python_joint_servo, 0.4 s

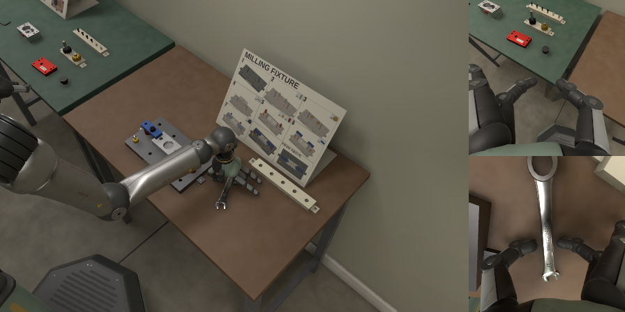R joints 15 10 24 75 6 -90 48, 508 -486 1, 1 -6 -100, 17 -98 6, 28, tips 0 -23 128, 23 102 130, 0 22 131, -23 103 129. L joints -27 19 -11 135 27 -58 95, 459 289 175, 75 14 -64, 18 -98 -1, 30, tips 0 24 145, 23 -101 131, 0 -23 146, -23 -100 132. Torso joints 936. Base. Camera -146 -821 1158, 53 26 -81, 43 -90 0
right.servo_j([0.255, 0.175, 0.417, 1.311, 0.102, -1.575, 0.846])
right.gripper.move(0.028)
right.move_thumb(0.000, -0.023, 0.128)
right.move_index(0.023, 0.102, 0.130)
right.move_middle(0.000, 0.022, 0.131)
right.move_ring(-0.023, 0.103, 0.129)
left.servo_j([-0.479, 0.340, -0.190, 2.362, 0.472, -1.007, 1.650])
left.gripper.move(0.030)
left.move_thumb(0.000, 0.024, 0.145)
left.move_index(0.023, -0.101, 0.131)
left.move_middle(0.000, -0.023, 0.146)
left.move_ring(-0.023, -0.100, 0.132)
torso.move(0.936)
base.move(0.000, 0.000, 0.000)

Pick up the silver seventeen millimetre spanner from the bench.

right.servo_j([0.254, 0.176, 0.415, 1.306, 0.103, -1.569, 0.848])
right.gripper.move(0.015)
right.move_thumb(0.000, -0.019, 0.129)
right.move_index(0.023, 0.102, 0.129)
right.move_middle(0.000, 0.013, 0.131)
right.move_ring(-0.023, 0.102, 0.129)
left.servo_j([-0.478, 0.339, -0.191, 2.362, 0.475, -1.008, 1.648])
left.move_index(0.023, -0.103, 0.128)
left.move_ring(-0.023, -0.104, 0.128)
